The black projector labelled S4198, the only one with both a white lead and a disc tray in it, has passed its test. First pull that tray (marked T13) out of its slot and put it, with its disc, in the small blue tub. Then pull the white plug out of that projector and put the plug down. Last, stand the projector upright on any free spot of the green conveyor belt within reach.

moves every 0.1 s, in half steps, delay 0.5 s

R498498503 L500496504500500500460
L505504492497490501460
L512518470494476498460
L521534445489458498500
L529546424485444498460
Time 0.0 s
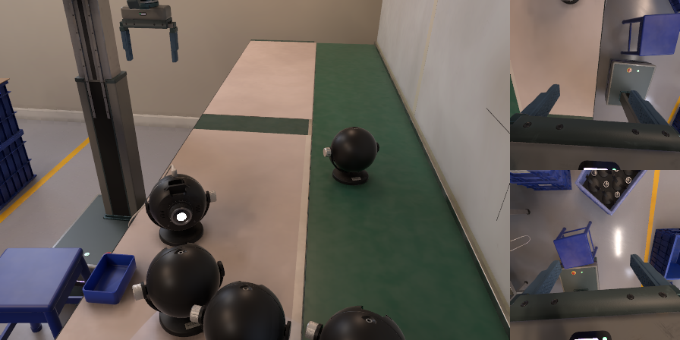C530 R261581447500600500401500514110e273560531 L434571515500600500401500514110e501524576

L534550413483436496460
L536554407483430496463
L534554405483428496500
L532554404484428495500
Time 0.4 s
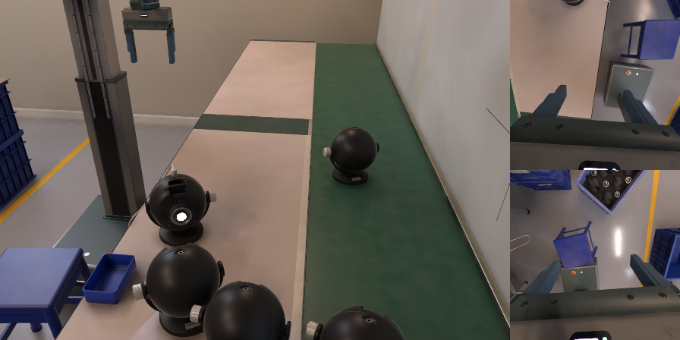C530 R261581448500600500401500514110e273560531 L436573511500600498400500505070e499530577

L532554404483428494500
L531554403484428492500
L531552403485428490500
L528552404486428491500
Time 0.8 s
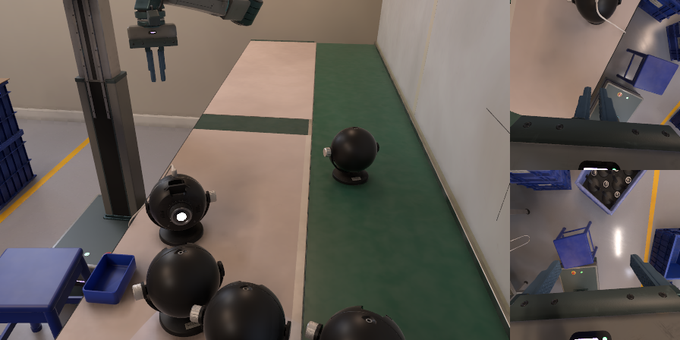C530 R261581447500600500401500514110e273560531 L442582497503599490405500469012e488551575

L527550406488428490500
L525548409490426489500
L521544411492426486500
L519540415495428485500
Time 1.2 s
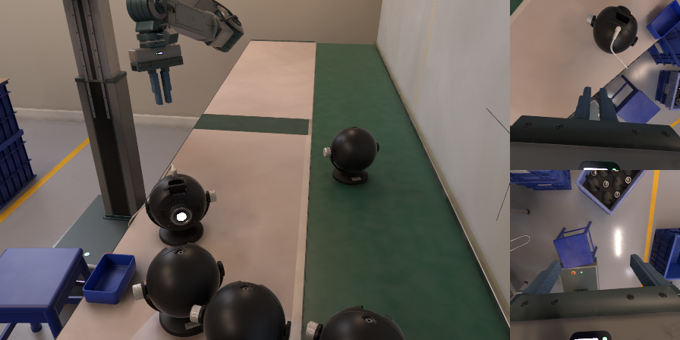C530 R261581448500600500401500514110e273560531 L446590483510598486421499439012e477563571

L515538417496428483500
L512534418499428483500
L510532421500430481500
L507528426500432481500
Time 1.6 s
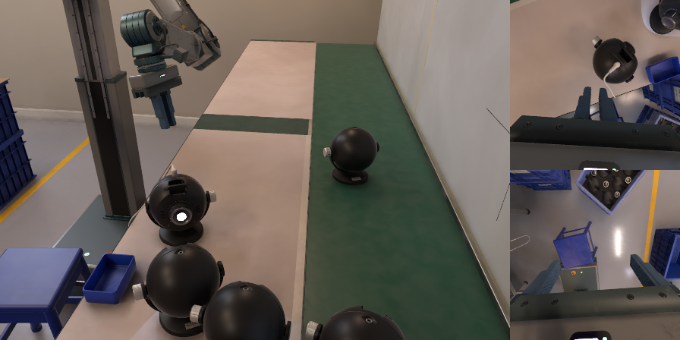C530 R261581447500600500401500514110e273560531 L451599467522597487455499411012e456576557

L505522437500440481500
L503516450501450484500
L503508466500466488500
hold
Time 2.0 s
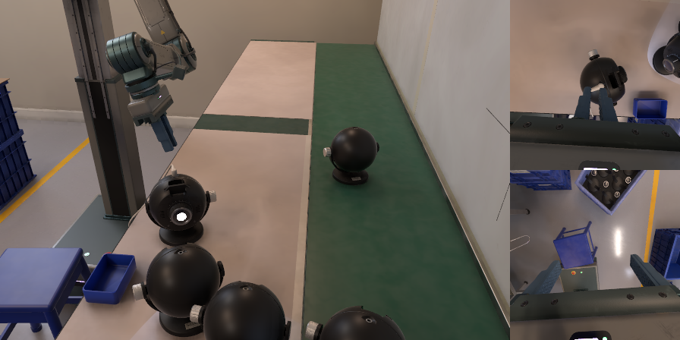C530 R261581447500600500401500514110e273560531 L454606453533594498493501400012e440577542

L502498494498492496500
hold
hold
hold
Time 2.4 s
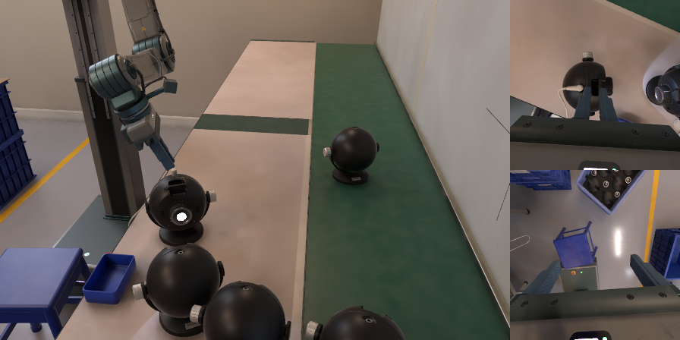C530 R261581447500600500401500514110e273560531 L454610444540591510522501402012e430571529

hold
hold
L498496503
L498494503
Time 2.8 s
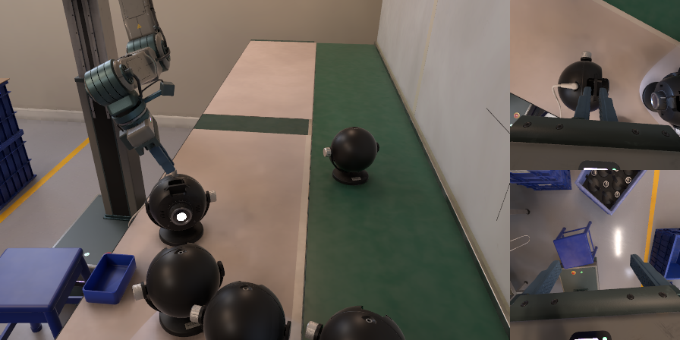C530 R261581448500600500401500514110e273560531 L454610443541591511525500403012e429570527

hold
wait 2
L510516504500498500500
L518538505500496500500
L523552505
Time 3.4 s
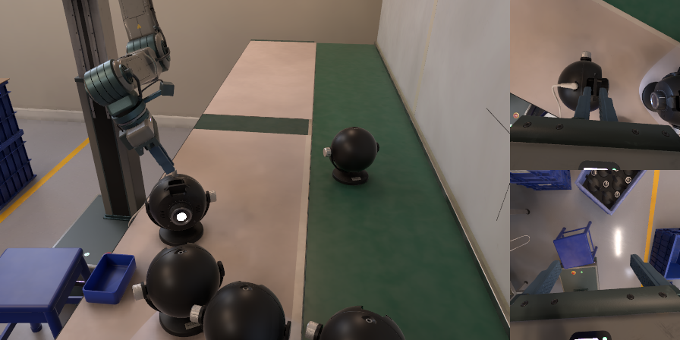C530 R261581448500600500401500514110e273560531 L454610443541591511525500403012e429570528

L518556505
L510552504
L503548502498500499500
L498532503
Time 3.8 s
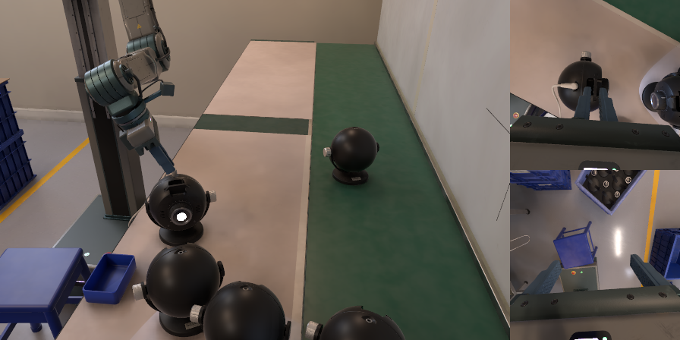C530 R261581448500600500401500514110e273560531 L455612443541591511526500403012e430570528

hold
hold
hold
hold
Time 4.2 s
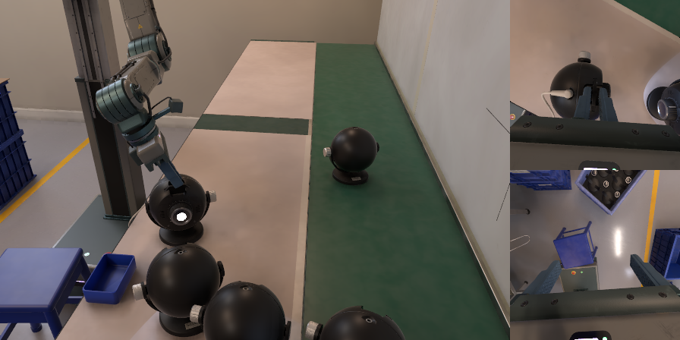C530 R261581447500600500401500514110e273560531 L458621443541591512527500404012e430571528

L499498502500500500488
hold
L499496502
hold
L499490502
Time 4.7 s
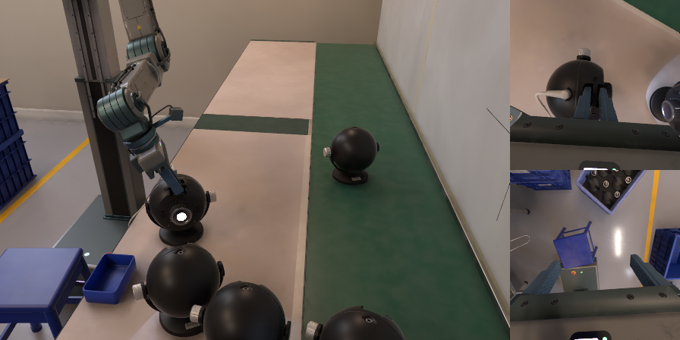C530 R261581448500600500401500514110e273560531 L458624443541591511527500404012e429571528

L501464503
L500432504
L500402504
L498386503498500499500
L495386497496502500500
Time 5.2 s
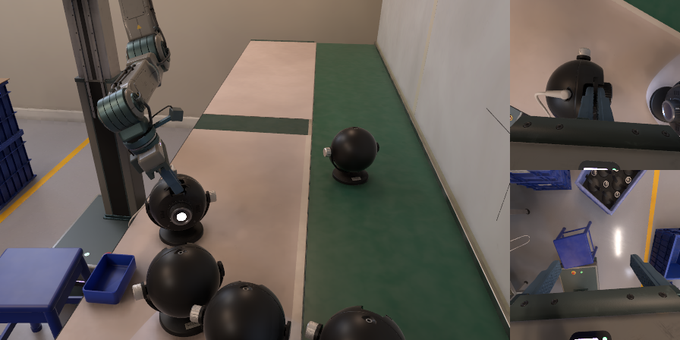C530 R261581447500600500401500514110e273560531 L458624443541591511527500404005e429571528

L486396489488504500500
L467436467472510499500
L447480445453518496500
L431520430442524494500
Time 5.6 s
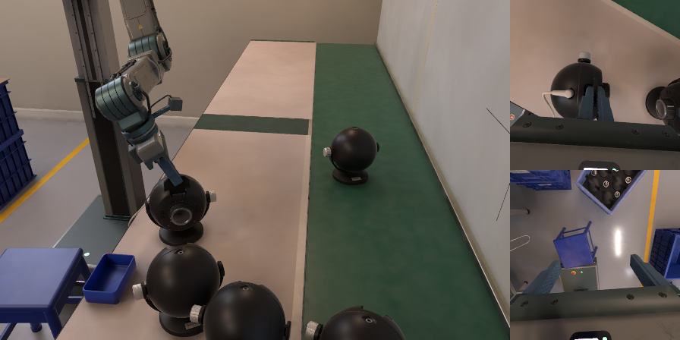C530 R261581447500600500401500514110e273560531 L458614443541591511527499404005e431570528

L423540423435526494500
L421560423435526494500
L423580427437526495500
L425598431438524496500
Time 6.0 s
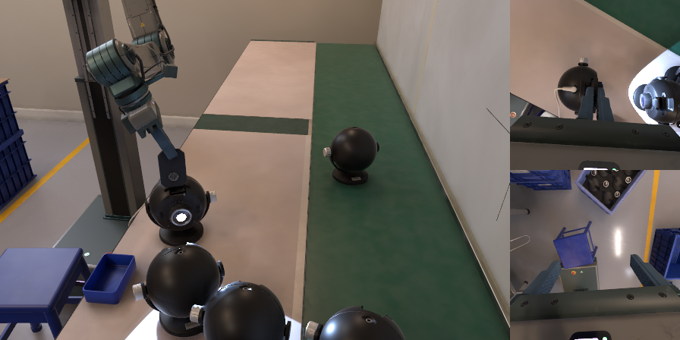C530 R261581448500600500401500514110e273560531 L455600440541591502524491403005e431571529

L432608435443524497500
L436612440446522496500
L440608445451520495500
L447594457457518496500
